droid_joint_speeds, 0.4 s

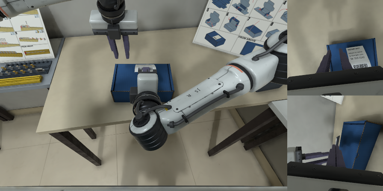R joints 85 10 -113 122 9 -107 25, 497 -8 950, 95 0 -31, -31 0 -95, 0. L joints 98 19 -93 78 -95 84 59, 584 82 954, 25 0 -97, 0 -100 0, 30. Torso joints 335. Base. Head 0 54. Camera 143 1 1295, 59 0 -81, 0 -100 0

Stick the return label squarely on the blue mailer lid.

[-0.19, -0.09, -0.17, -0.18, -0.18, -0.01, 0.12, 1.00, -0.14, -0.57, -0.04, -0.62, -0.06, -0.10, -0.02, 0.77, 0.000, 0.000, 0.000, 0.000, 0.00, 0.00]
